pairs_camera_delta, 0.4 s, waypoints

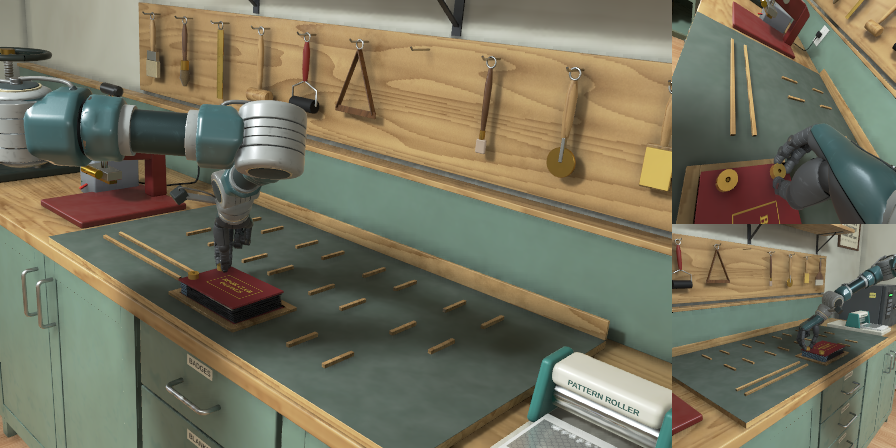R -227 80 1463, -8 94 32, -15 -33 93, 11, tips 13 35 123, 25 62 125, 5 60 124, -10 41 57, -22 41 52. Base. Camera 612, 6 -95 -31

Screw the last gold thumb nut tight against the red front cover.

position x=-5 y=-1 z=-1 rotation rx=-2.1 ry=+28.1 rz=+8.8 grip=-11 thumb thumb_x=+5 thumb_y=+17 thumb_z=-6 index index_x=-3 index_y=-11 index_z=-4 middle middle_x=+0 middle_y=-7 middle_z=-3 ring ring_x=+0 ring_y=+0 ring_z=+0 little little_x=+1 little_y=-1 little_z=+0 | base forward=+0 left=+0 turn_left=+0.0
